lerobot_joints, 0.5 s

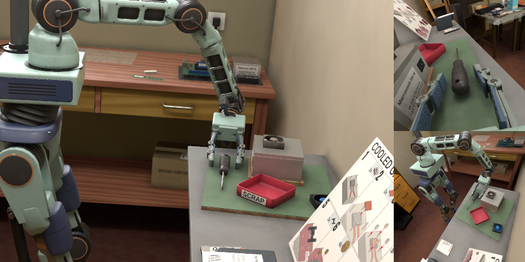R joints -15 85 12 67 -65 95 -20, 501 -46 31, -16 -94 -31, -99 16 0, 60. Torso joints 433. Base. Camera 226 -1705 708, 11 94 -34, 99 -8 8
{"j1.pos": -15.5, "j2.pos": 85.2, "j3.pos": 12.1, "j4.pos": 67.0, "j5.pos": -64.8, "j6.pos": 94.9, "j7.pos": -19.9, "grip.pos": 43, "t1.pos": 432.8, "forward.pos": 0.0, "left.pos": 0.0, "turn_left.pos": 0.0}

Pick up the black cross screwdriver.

{"j1.pos": -15.5, "j2.pos": 85.2, "j3.pos": 12.1, "j4.pos": 67.0, "j5.pos": -64.8, "j6.pos": 94.9, "j7.pos": -19.9, "grip.pos": 0, "t1.pos": 432.7, "forward.pos": 0.0, "left.pos": 0.0, "turn_left.pos": 0.0}
